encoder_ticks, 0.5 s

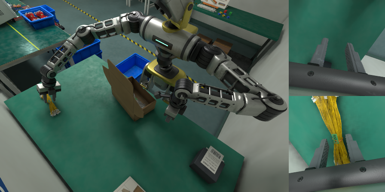R joints 72 44 -97 46 88 -45 105, 609 -431 33, 37 -5 -93, -92 14 -37, 35. L joints 94 67 -93 134 92 -89 -15, 314 230 212, 0 0 -100, -99 -13 0, 36. Torso joints 440. Base. Camera 675 295 787, -52 -32 -79, -62 78 9
2862,2545,949,2577,3049,1532,3239,35,3120,2809,990,3574,3094,1031,1875,36,440,0,0,2048

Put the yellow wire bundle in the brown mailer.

2843,2523,960,2536,3062,1542,3212,27,3120,2809,990,3574,3095,1031,1875,36,440,0,0,2048
